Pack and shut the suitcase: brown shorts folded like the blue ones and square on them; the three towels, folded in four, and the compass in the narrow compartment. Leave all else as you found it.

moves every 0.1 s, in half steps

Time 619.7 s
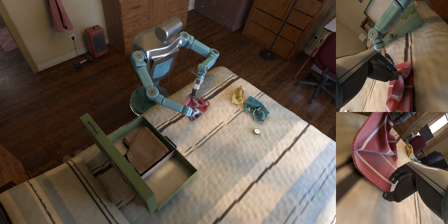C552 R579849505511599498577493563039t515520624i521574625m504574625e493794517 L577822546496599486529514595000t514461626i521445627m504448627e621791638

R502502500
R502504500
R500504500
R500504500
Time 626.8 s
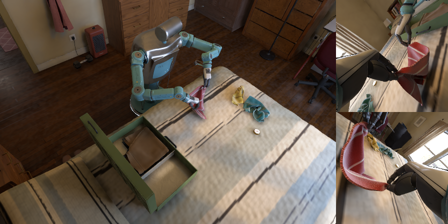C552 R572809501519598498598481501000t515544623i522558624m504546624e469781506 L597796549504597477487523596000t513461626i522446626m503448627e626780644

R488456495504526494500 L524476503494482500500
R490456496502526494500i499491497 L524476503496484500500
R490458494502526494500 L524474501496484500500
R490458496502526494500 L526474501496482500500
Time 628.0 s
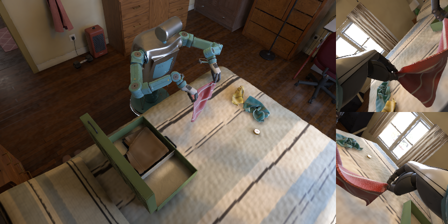C552 R566785499526595484580470448000t514543623i522557624m504546624e466772504 L613782548516595473453531582000t513461626i522446626m503448627e626774641

R490466498496526496500 L526480497496482498500
R492470498496526498500 L524480495496482498500
R494474500498522498500 L520482495498486498500
R494480500498516498500 L516488499498490498500
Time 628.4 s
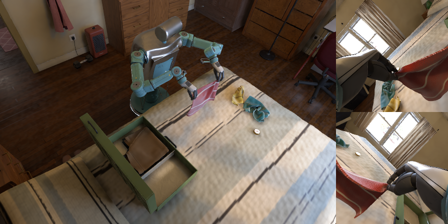C552 R564779498524594477569467435000t514543623i522557624m504546624e469769504 L618778547520594473444534576000t513461626i522447626m503448627e625772638

R496488500
R500496500500502500500 L502498500500498500500
hold
hold
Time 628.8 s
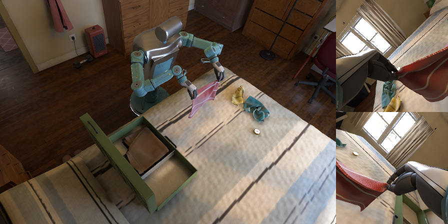C552 R564778498524594477567466434000t514543623i522557624m504546624e470768504 L619778547521594473443534575000t513461626i522447626m503448627e625771638

hold
hold
hold
hold
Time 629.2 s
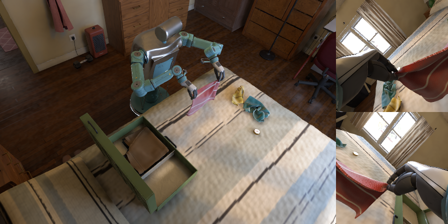C552 R564778498524594477567466434000t514543623i522557624m504546624e470768504 L619778547521594473443534575000t513461626i522447626m503448627e625771638

hold
hold
hold
hold
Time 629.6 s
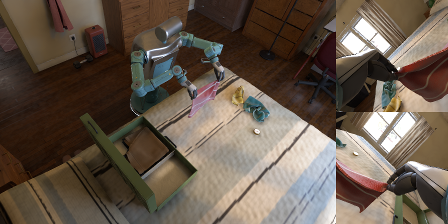C552 R564778498524594477567466434000t514543623i522557624m504546624e470768504 L619778547521594473443534575000t513461626i522447626m503448627e625771638

hold
hold
hold
hold
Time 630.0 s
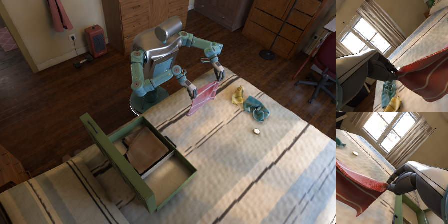C552 R564778498524594477567466434000t514543623i522557624m504546624e470768504 L619778547521594473443534575000t513461626i522447626m503448627e625771638

hold
hold
hold
hold
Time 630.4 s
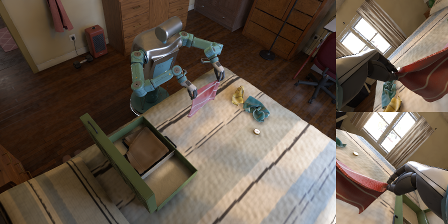C552 R564778498524594477567466434000t514543623i522557624m504546624e470768504 L619778547521594473443534575000t513461626i522447626m503448627e625771638

hold
hold
hold
hold
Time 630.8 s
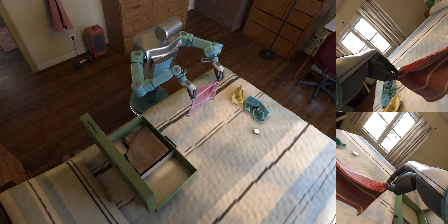C552 R564778498524594477567466434000t514543623i522557624m504546624e470768504 L619778547521594473443534575000t513461626i522447626m503448627e625771638

hold
hold
hold
hold
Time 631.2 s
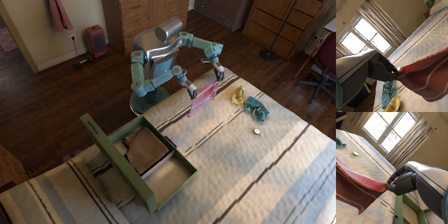C552 R564778498524594477567466434000t514543623i522557624m504546624e470768504 L619778547521594473443534575000t513461626i522447626m503448627e625771638

hold
hold
R502502492 L504500490
R507502480500502500500 L511502481500498500500e498494490
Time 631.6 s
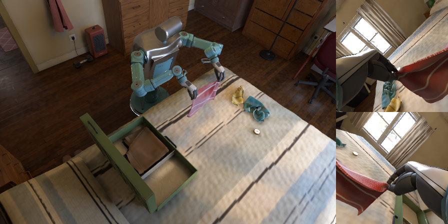C552 R564779497524594477567466434000t514543623i522557624m504546624e470768504 L620778546521594473443534575000t513461626i522447626m503448627e625772638

R512504469 L513506471
R514504465498502498500 L516506467498498500500
R514504461 L518506463
R514504461498502498500e502498500 L518506463498500498500
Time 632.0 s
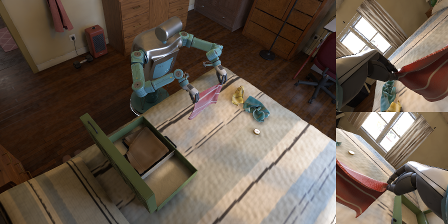C552 R567779489525594476566466433000t514543623i522557624m504546624e471769504 L623779539521594473442534574000t513461626i522447626m503448627e624771633

R514506459 L518506463498500498500
R514506461498502498500 L518506463
R516508461 L518510463498498500500
R516510463498500498500 L516512463
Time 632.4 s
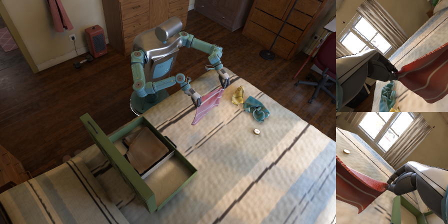C552 R570781481525593475565464433000t514543623i522557624m504546624e473769505 L627781531522594472442535573000t513461626i522447626m503448627e622772628

R516512463 L516514463498500498500
R516514463 L516512463
R516514463498500498500 L516512463
R516512463 L516512463496500498500
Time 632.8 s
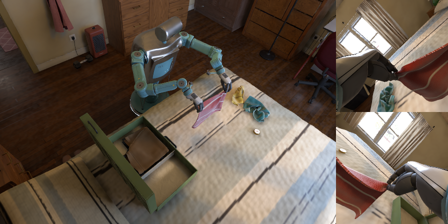C552 R574784473526593474565463433000t514544623i522557624m504546624e475771505 L630783523523593472442536573000t513461626i522447626m503448627e619773622

R514510469 L514510469
R509508478 L509508478e493498486
R505504488498500500500 L505502488e498492494
hold
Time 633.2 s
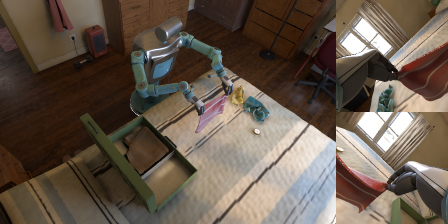C552 R575785469526593474565463433000t514544623i522557624m504546624e477771506 L632785519523593471442538573000t513461626i522447626m503448627e618772619

hold
Ri499491497
hold
hold
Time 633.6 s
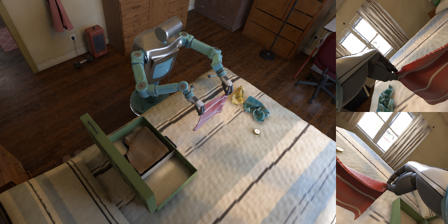C552 R575785469526593473565463434000t514543623i522557625m504546624e477771506 L632785518523593471442538573000t513461626i522447626m503448627e618772620

Rm501495498
hold
Rt503514494 L500502502
R496506506t502514494m500494497 L496506506
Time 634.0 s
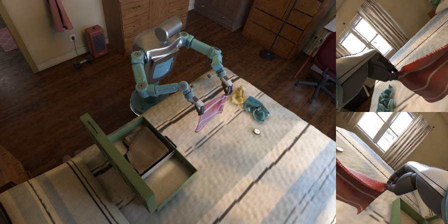C552 R575785469526593473565463434000t515543623i522557625m505547625e477771506 L632785519523593470442538572000t513461626i522447626m503448627e618772620

R489512513502500500500e484500497 L489514513502500502500
R481520521502500502500 L483522521504500502500
R477524525502500502500 L477526527504500502500
R475530529504500502500 L475528529504500504500
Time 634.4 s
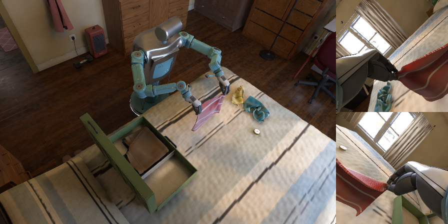C552 R571790474525593474565464433000t515543623i522557625m505546625e473773505 L627790523522594472442535573000t513461626i522447626m503448627e619775623

R475530529504500504500 L475530529504500504500
R474526531504500504500 L475528529504500504500
R472526531506500504500 L474528531506500504500
R472526531506500506500 L474526531506500504500
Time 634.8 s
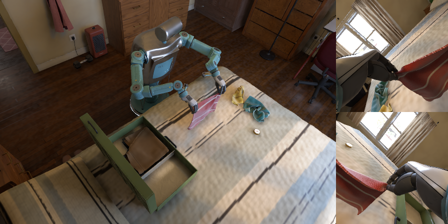C552 R566795479523594477566467432000t515543623i522557625m505546625e468776505 L623795529520595475441532574000t513461626i522447626m503448627e621779627

R473528529506500506500 L472526531508500504500
R474528531506500506500 L472528531508500504500
R472526531506500506500 L472526531506500504500
R472526531506500506500 L472526531506500506500
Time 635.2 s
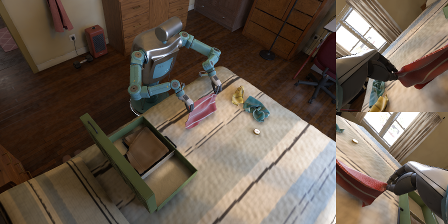C552 R560801487519596481567473431000t515543623i522557624m505546625e463778505 L616802537516596479440526576000t513461626i522447626m503448627e621782630

R473526529506500504500e478502499 L472526531506500506500e503506514
R472526531506500504500 L472526531506500504500e503504514
R472526531506500506500 L472526531506500504500
R472526533506500506500 L472526531508500504500
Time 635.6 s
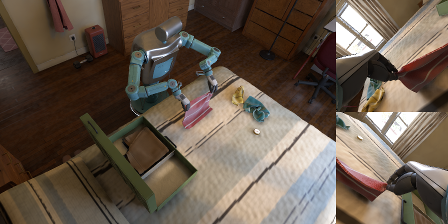C552 R554806493516597484568477430000t515543623i522557624m505546625e459779505 L611806543513598482439522576000t513461626i522447626m503448627e622783633

R472526531506500506500 L472526531508500504500
R472524531506500504500 L472526531506500504500
R472526531506500504500 L472524531506500504500
R472524531506500506500 L472524531506500504500
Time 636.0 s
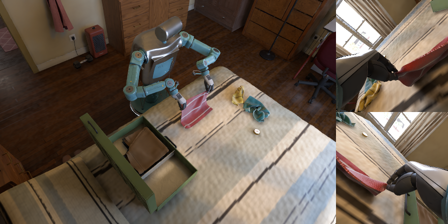C552 R547812500512599488569483429000t515543623i522557624m505546625e455781505 L604813550510599487439516577000t513461626i522447626m503448627e622786636

R472526531506500506500 L472526531506500504500
R474526531506500506500 L472526531506500506500
R472526531506500504500 L472526531506500506500
R472524531506500504500 L472524531506500504500e502506508
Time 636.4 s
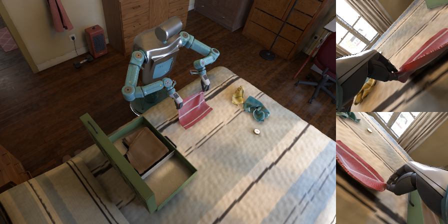C552 R542817506509599492569488429000t515543623i522557624m505546625e451783506 L599817556507599490438512578000t513461626i522447626m503448627e622789638

R472522531506500506500e486500501 L472524531508500504500e500504508
R472524533506500506500 L472522533508500504500e498508508
R470522533506500506500 L472522533508500504500e498512508
R470522533506500506500 L472522533508500506500e498512506
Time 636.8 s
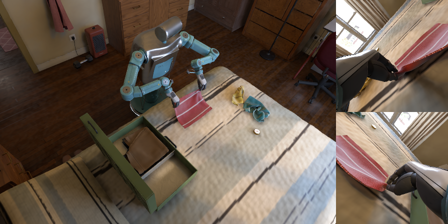C552 R536822513505600495570493429000t515543623i522556624m505546625e448784507 L593822563504600495438506578000t513461626i522447626m503448627e622791640

R472522533506500506500 L470522531506500506500e498512506
R472522533508500506500 L470522533506500504500
R470522533508500506500 L470522533508500504500
R472522531506500506500 L472522533508500506500
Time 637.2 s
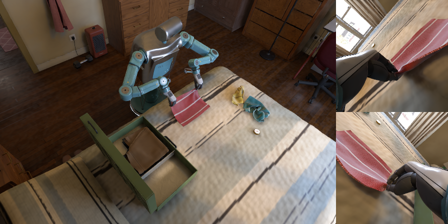C552 R530827520501600500570500428000t515543623i522556624m505546625e445786508 L587827570500600500438500578000t513461626i522447626m503448626e621794642

R472522531506500506500 L472522531508500506500
R477518527506500506500 L477520527506500504500
R481514521 L481514519504500502500
R489508511502500502500 L489508511502500502500
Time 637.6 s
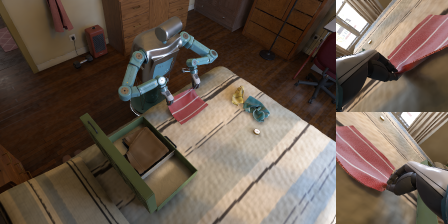C552 R525831526497600504570505428000t515543623i522556624m505546625e443787509 L581831576497600504438495578000t513462626i522447626m503448626e620797643

hold
hold
hold
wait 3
R506498494502500502500 L506496494
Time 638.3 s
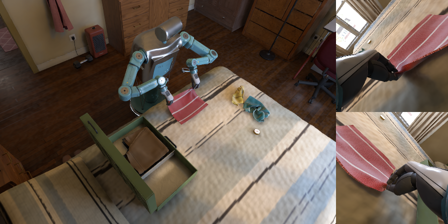C552 R524831526497600504570505428000t515543623i522556624m505546625e443788509 L581831576496600504438494578000t513462626i522447626m503448626e620797643

R513494489 L513492487502500500500
R521490481504498504500 L519488481502500502500
R523488475504498504500 L523488475502500502500
R525486473506500504500 L525486473504500502500
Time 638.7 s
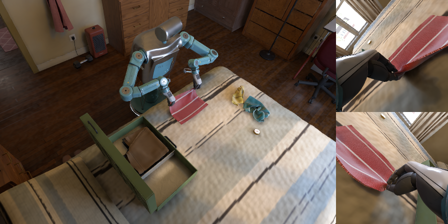C552 R528829523494600506570509429000t515543623i522556624m505546625e446787508 L585829573496600506438493578000t513462626i522447626m503448626e620795642

R527488473506500504500 L525486473
R527496473506500506500e526488493 L527494473502498502500e504484492
R527502471506500506500 L527504473502498502500
R527508471506502506500 L529508473504498502500
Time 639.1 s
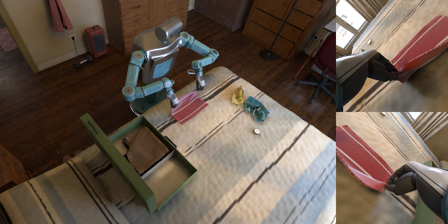C552 R533828518490599510569514429000t515543623i522556624m505546625e452785506 L589828568494600508438491578000t513462626i522447626m503448626e621793640

R527510471506502504500 L527508473504500504500
R527508471504502504500 L527508471
R527508471504502504500 L527508471502498502500
R525512473506502506500 L525512473
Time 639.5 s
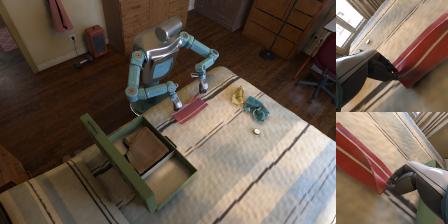C552 R539830511486598515568521429000t515543623i522556624m505546625e458785506 L596830561492599510437487577000t513462626i522447626m503448626e621792638

R523518473506502504500 L523518475502498502500
R521522477504500504500 L521522477502498502500
R519524479504502504500 L521524477502498502500
R519526479504502504500 L521526477502498502500
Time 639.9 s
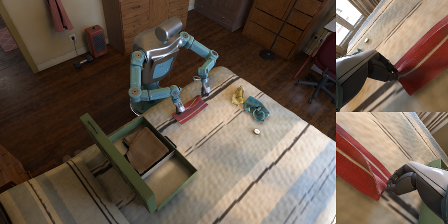C552 R544834506482597519566526429000t516545622i521554624m505546625e463787507 L601834556490599512437484576000t513462626i522447626m503448626e619794635

R519526479504502504500 L521526479
R519528479504502504500 L519528481502498500500
R515524485 L515524485
Rm499498497
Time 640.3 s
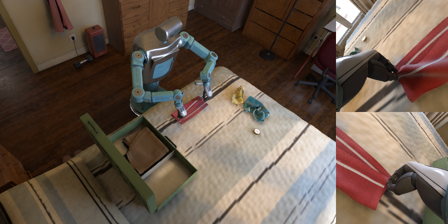C552 R547840502480595522564530430000t516545622i521554624m505546625e468789507 L605840552489598514436482574000t513462626i522447626m503448626e618795633

hold
hold
R500500500500500500500t500506498i499497499m501500500
Rt500497501i500503501m501502501
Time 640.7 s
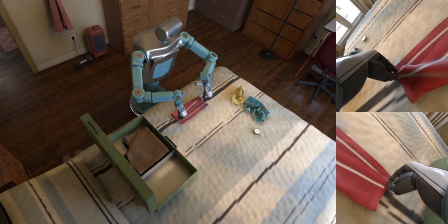C552 R548840502480595522564530430000t516546622i521555624m504547624e468789508 L605840552489598513436483575000t513462626i522447626m503448626e618795633

Rt499496501i500503501m500502501 L500500500
R502498504498498498500t499495501i500503501m500503501 L502502498
R502494508494496494500t499491501i500503500m500508501 L504506496
R501492512491494490500t499488502i500504501 L506510494
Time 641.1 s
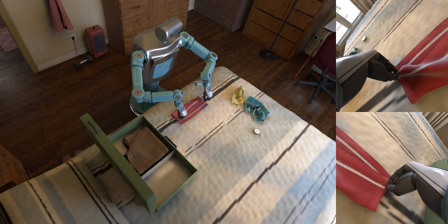C552 R548840503481596520566527430000t515541623i521559625m504551625e467789508 L605841551489598513436483575000t513462626i522447626m503448626e618795633

R503490516489492487500t499490501i500504500m500511500 L506514494498500498500
R503488518487490485500t500495501i500502500 L508516492
R503488518487490485500t500498500 L510516493498498498500
R503488518487488485500 L510514493
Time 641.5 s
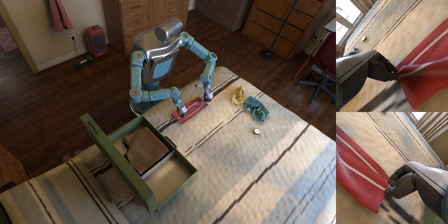C552 R549837506490599510573514433015t515532624i521562625m504562625e463790507 L607844550490599512435484574000t513462626i522447626m503448626e617797633

R503488518487490485500 L508514492496498498500
R503490516489492487500 L508514494
R501492512492492492500 L506512496
R502496508496494494500 L504506496
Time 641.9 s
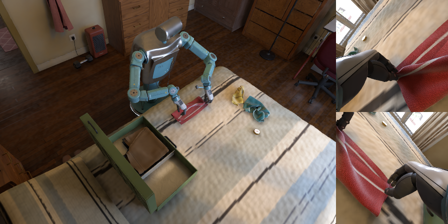C552 R550835509499600501578501437015t515532624i521562625m504562625e459790508 L609847549491599511434486574000t513462626i522447626m503448626e617798633

R500498504
hold
hold
L500500502
L498498502t503490497i499503498m501501498
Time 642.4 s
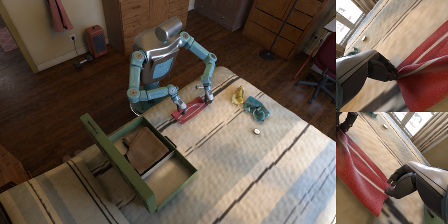C552 R550835509500600500578500438015t515532624i521562625m504562625e459791508 L609847548491599511434486574000t513462626i522447626m503448626e616798633

L498498504t503504499i499491500m501490500
L498498502t503515499i499483500m501483500
L498500502t503518499i499481500m500480500
L496500502t500518499i500485499m500485499
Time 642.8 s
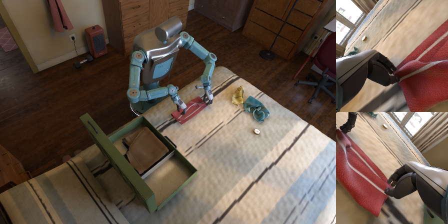C552 R550835509500600500578500438015t515532624i521562625m504562625e459791508 L608846549491599511434486574018t515469625i521436626m504436626e617798633

L496500504t500510499
L498496504
L502484504t500501500i500499500
L504470504
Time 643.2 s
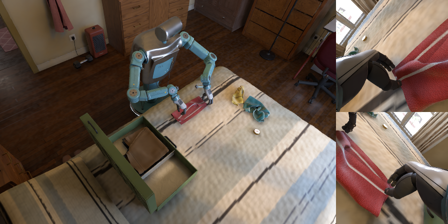C552 R550835509500600500578500438015t515532624i521562625m504562625e459791508 L608845550491599511434486574042t515482624i521425625m504424625e617798633

L504462504
L504462504m500501500
L506462502
L504462502
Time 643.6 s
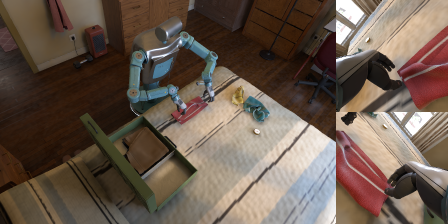C552 R550835509500600500578500438015t515532624i521562625m504562625e459791508 L609837550491599510434486574042t515482624i521425625m504425625e618794634

L504462504
L504466504
L504478502e506484500
hold
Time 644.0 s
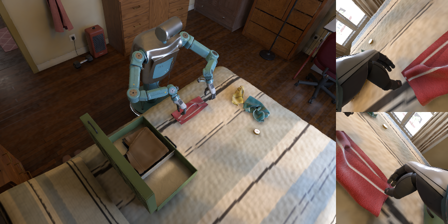C552 R550835509500600500578500438015t515532624i521562625m504562625e459791508 L610830551491599510434486574042t515482624i521425625m504425625e620791634

hold
hold
R506502508
R511502517
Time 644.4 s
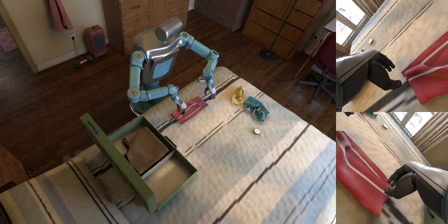C552 R550835510500600501578500438015t515532624i521562625m504562625e459791508 L610830551491599511434486574042t515482624i521425625m504425625e620791634

R517502525498500500500
R519502529
R520504533
R520504533
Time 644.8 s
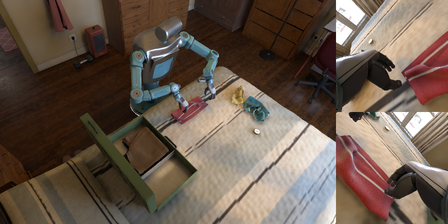C552 R555836517500600500578500438015t515532624i521562625m504562625e464793509 L610830551491599511434486574042t515482624i521425625m504425625e620791634

R522502533e534502504
R522502533
R522504531
R520508531
